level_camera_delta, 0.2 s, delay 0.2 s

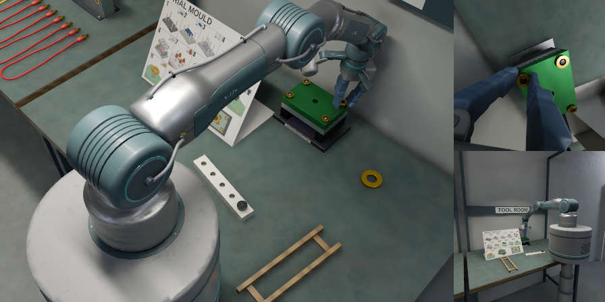R 317 1043 996, -11 99 -2, -99 -11 -11, 22. Base. Camera 1156, 0 79 62, 100 0 0

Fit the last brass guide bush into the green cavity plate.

R500499503500531500492 B500500500
